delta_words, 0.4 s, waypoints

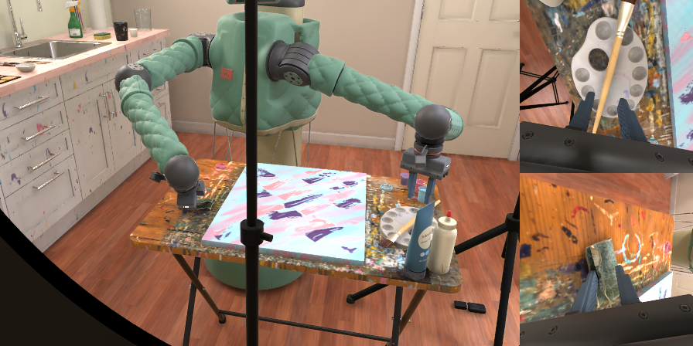R -193 636 1152, 0 74 67, 0 -67 74, 28. L 427 571 1060, 0 100 0, -73 0 68, 36. Camera 667, 0 43 90, 100 0 0

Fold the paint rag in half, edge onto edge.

R up 12 near 10 tipaway 0 L right 1 away 1 tipaway 0
